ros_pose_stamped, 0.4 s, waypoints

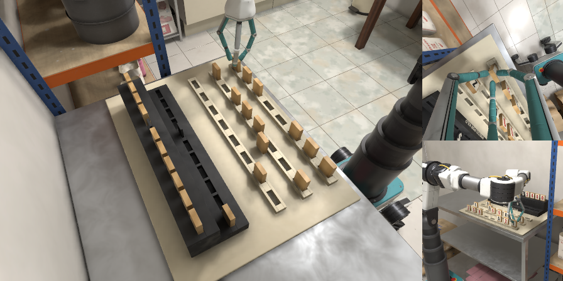R 374 -409 887, 7 0 -100, -48 88 -3, 22, tips 0 -16 199, 15 9 200, -15 9 199. Base. Camera 749 209 1457, -23 -53 -81, -89 46 -5
pose: {position: {x: 0.3742, y: -0.4092, z: 0.8870}, orientation: {x: -0.249, y: 0.968, z: -0.008, w: 0.034}}
gripper: {position: 0.0216}
thumb: {thumb_x: 0.0000, thumb_y: -0.0164, thumb_z: 0.1994}
index: {index_x: 0.0149, index_y: 0.0089, index_z: 0.1996}
middle: {middle_x: -0.0154, middle_y: 0.0089, middle_z: 0.1995}
base: {forward: 0.0000, left: 0.0000, turn_left: 0.000}

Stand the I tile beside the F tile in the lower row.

pose: {position: {x: 0.3753, y: -0.4093, z: 0.8834}, orientation: {x: -0.249, y: 0.968, z: -0.008, w: 0.035}}
gripper: {position: 0.0000}
thumb: {thumb_x: 0.0000, thumb_y: -0.0087, thumb_z: 0.1996}
index: {index_x: 0.0138, index_y: 0.0074, index_z: 0.1998}
middle: {middle_x: -0.0089, middle_y: 0.0045, middle_z: 0.1995}
